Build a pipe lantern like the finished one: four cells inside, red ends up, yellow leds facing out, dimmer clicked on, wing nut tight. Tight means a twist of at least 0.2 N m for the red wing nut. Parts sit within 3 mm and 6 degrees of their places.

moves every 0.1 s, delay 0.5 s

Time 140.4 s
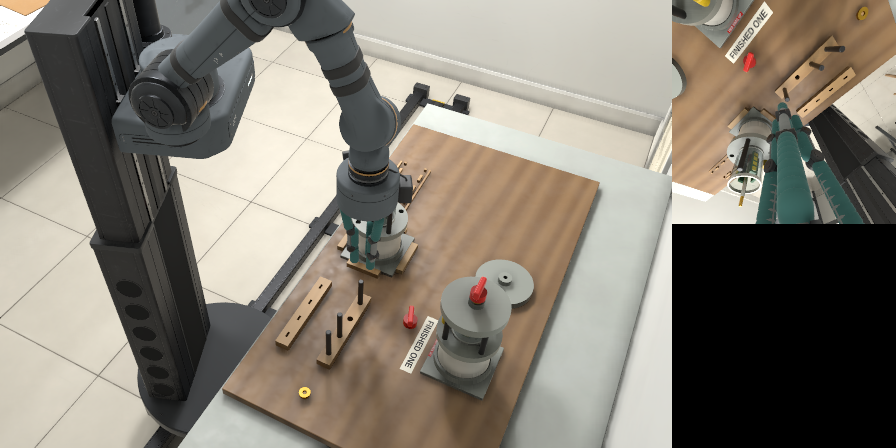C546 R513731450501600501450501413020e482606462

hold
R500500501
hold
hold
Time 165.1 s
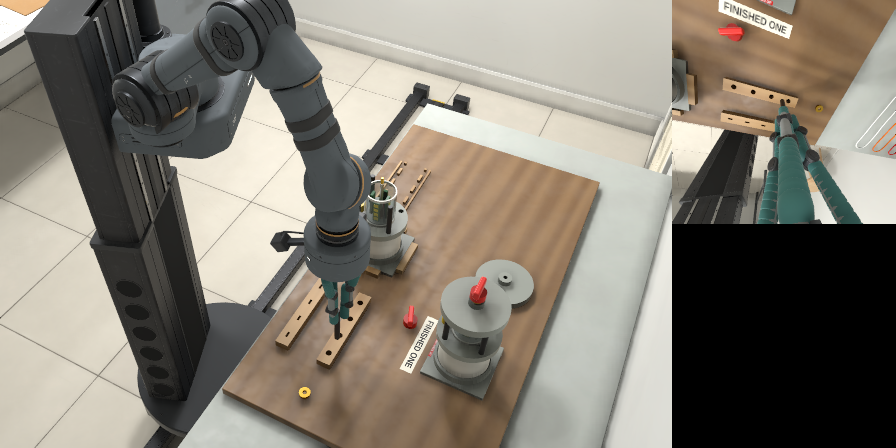C546 R502733426500600500553499415008e475611446

R525486543501494500500
R522487544501494499500
R520488545500494499500
R517489547500494500500
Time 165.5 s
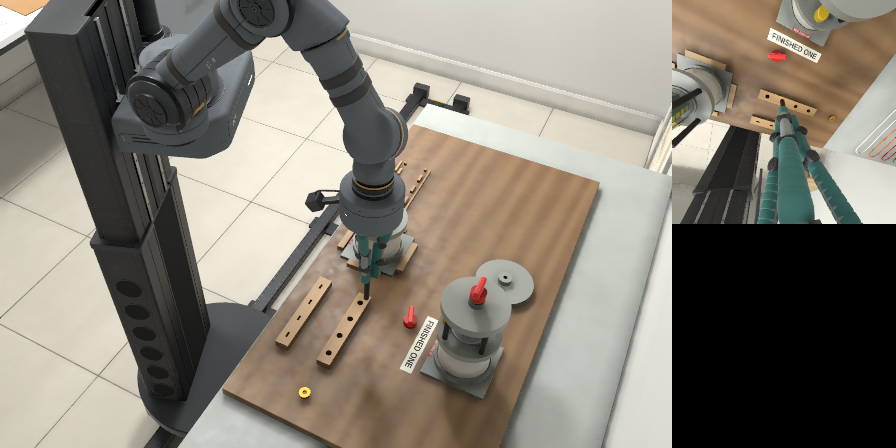C546 R516725442500600500560500420008e481606458

R516490547501494500500
R511493545501495500500
R506497540500497500500
R500503529500498500500
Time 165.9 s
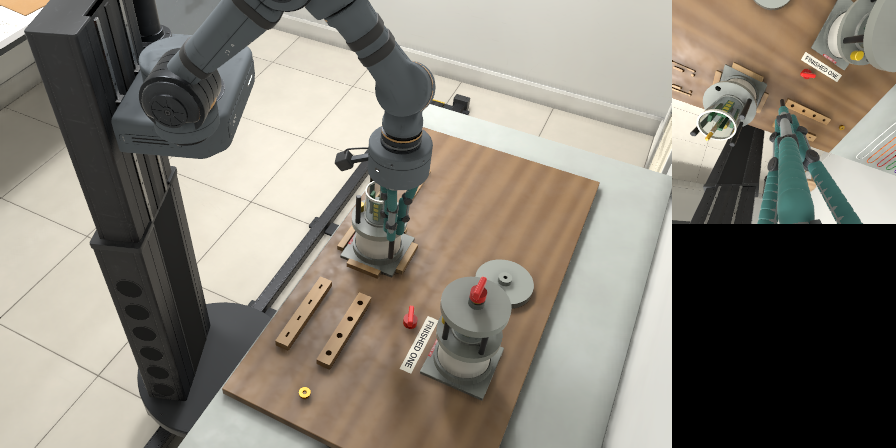C546 R527718461501600500568499426008e485603470

R496508516
R496512506
R498513501
R500509500
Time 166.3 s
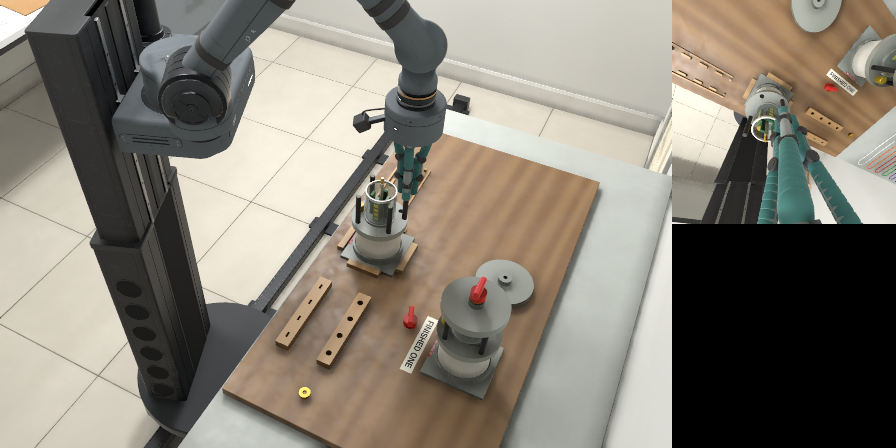C546 R534714481501600500574499432008e489601481

hold
hold
hold
hold
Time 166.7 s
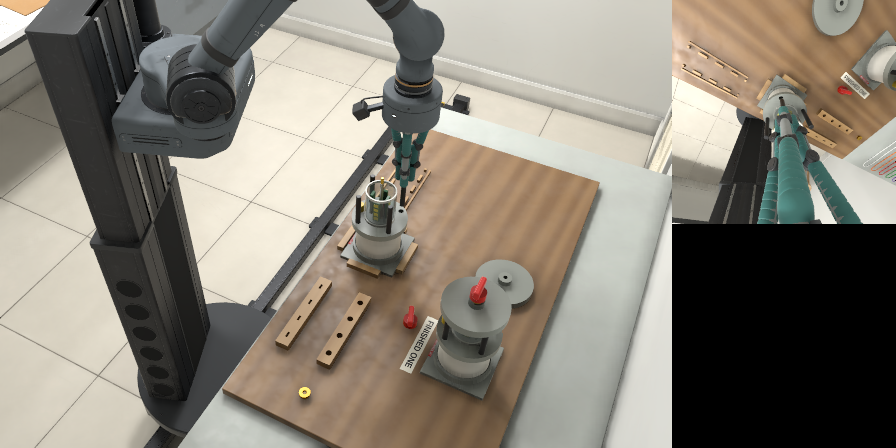C546 R533717490501600499575499434008e491602486

hold
hold
R500503500501500500500
R500507500
